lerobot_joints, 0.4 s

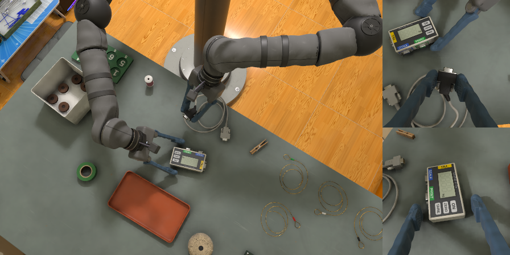R joints 69 13 -76 39 -86 74 -99, 697 -8 23, 3 71 -71, 100 -4 0, 88. L joints 84 30 -98 109 -143 76 -149, 558 16 87, 41 -24 -88, -57 -82 -3, 31. Camera 826 69 989, -24 -5 -97, -19 98 0
{"right_j1.pos": 68.7, "right_j2.pos": 13.1, "right_j3.pos": -75.9, "right_j4.pos": 38.7, "right_j5.pos": -86.0, "right_j6.pos": 74.4, "right_j7.pos": -98.7, "right_grip.pos": 71, "left_j1.pos": 84.4, "left_j2.pos": 29.8, "left_j3.pos": -97.9, "left_j4.pos": 109.3, "left_j5.pos": -143.3, "left_j6.pos": 75.8, "left_j7.pos": -148.5, "left_grip.pos": 25}

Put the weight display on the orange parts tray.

{"right_j1.pos": 68.8, "right_j2.pos": 12.9, "right_j3.pos": -75.9, "right_j4.pos": 38.3, "right_j5.pos": -86.0, "right_j6.pos": 74.7, "right_j7.pos": -99.3, "right_grip.pos": 40, "left_j1.pos": 84.4, "left_j2.pos": 29.8, "left_j3.pos": -97.9, "left_j4.pos": 109.3, "left_j5.pos": -143.3, "left_j6.pos": 75.8, "left_j7.pos": -148.6, "left_grip.pos": 17}
